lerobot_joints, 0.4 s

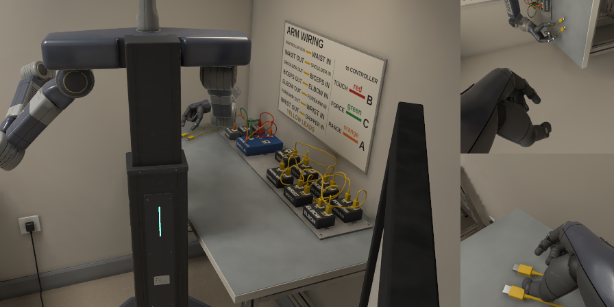R joints 17 48 1 37 50 -90 -44, 578 -183 847, -37 49 -79, 80 60 0, 26, tips 15 18 124, 15 75 126, 7 43 75, -10 40 66, -21 39 60. L joints 95 48 -77 122 85 -61 -97, 457 241 1053, 85 1 -53, -1 100 0, 20, tips 15 -23 124, 15 -71 126, 6 -44 74, -10 -41 66, -21 -39 60. Torso joints 601. Base. Camera -1327 74 1637, 88 -20 -43, -21 -98 3
{"right_j1.pos": 17.0, "right_j2.pos": 48.2, "right_j3.pos": 1.1, "right_j4.pos": 37.0, "right_j5.pos": 50.2, "right_j6.pos": -89.7, "right_j7.pos": -43.9, "right_grip.pos": 27, "right_thumb_x.pos": 15.1, "right_thumb_y.pos": 18.4, "right_thumb_z.pos": 124.4, "right_index_x.pos": 14.9, "right_index_y.pos": 75.1, "right_index_z.pos": 125.8, "right_middle_x.pos": 6.6, "right_middle_y.pos": 43.4, "right_middle_z.pos": 74.5, "right_ring_x.pos": -9.8, "right_ring_y.pos": 39.9, "right_ring_z.pos": 66.0, "right_little_x.pos": -21.5, "right_little_y.pos": 38.9, "right_little_z.pos": 59.6, "left_j1.pos": 94.8, "left_j2.pos": 47.9, "left_j3.pos": -76.9, "left_j4.pos": 122.4, "left_j5.pos": 85.4, "left_j6.pos": -61.1, "left_j7.pos": -97.0, "left_grip.pos": 20, "left_thumb_x.pos": 15.1, "left_thumb_y.pos": -22.8, "left_thumb_z.pos": 124.3, "left_index_x.pos": 15.1, "left_index_y.pos": -70.9, "left_index_z.pos": 125.5, "left_middle_x.pos": 6.4, "left_middle_y.pos": -43.7, "left_middle_z.pos": 73.9, "left_ring_x.pos": -10.1, "left_ring_y.pos": -40.6, "left_ring_z.pos": 65.9, "left_little_x.pos": -21.0, "left_little_y.pos": -39.2, "left_little_z.pos": 59.5, "t1.pos": 601.1, "forward.pos": 0.0, "left.pos": 0.0, "turn_left.pos": 0.0}

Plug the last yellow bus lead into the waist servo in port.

{"right_j1.pos": 16.2, "right_j2.pos": 47.0, "right_j3.pos": 1.0, "right_j4.pos": 36.0, "right_j5.pos": 50.3, "right_j6.pos": -88.1, "right_j7.pos": -45.3, "right_grip.pos": 18, "right_thumb_x.pos": 15.1, "right_thumb_y.pos": 23.4, "right_thumb_z.pos": 124.4, "right_index_x.pos": 14.9, "right_index_y.pos": 66.8, "right_index_z.pos": 125.8, "right_middle_x.pos": 6.6, "right_middle_y.pos": 43.5, "right_middle_z.pos": 74.7, "right_ring_x.pos": -9.8, "right_ring_y.pos": 40.0, "right_ring_z.pos": 65.9, "right_little_x.pos": -21.3, "right_little_y.pos": 39.0, "right_little_z.pos": 59.6, "left_j1.pos": 94.7, "left_j2.pos": 47.9, "left_j3.pos": -76.9, "left_j4.pos": 122.3, "left_j5.pos": 85.4, "left_j6.pos": -61.1, "left_j7.pos": -96.9, "left_grip.pos": 21, "left_thumb_x.pos": 15.0, "left_thumb_y.pos": -22.9, "left_thumb_z.pos": 124.3, "left_index_x.pos": 15.0, "left_index_y.pos": -70.5, "left_index_z.pos": 125.5, "left_middle_x.pos": 6.3, "left_middle_y.pos": -44.0, "left_middle_z.pos": 73.7, "left_ring_x.pos": -10.1, "left_ring_y.pos": -40.7, "left_ring_z.pos": 65.7, "left_little_x.pos": -20.7, "left_little_y.pos": -39.3, "left_little_z.pos": 59.7, "t1.pos": 601.1, "forward.pos": -0.1, "left.pos": -0.2, "turn_left.pos": 0.0}
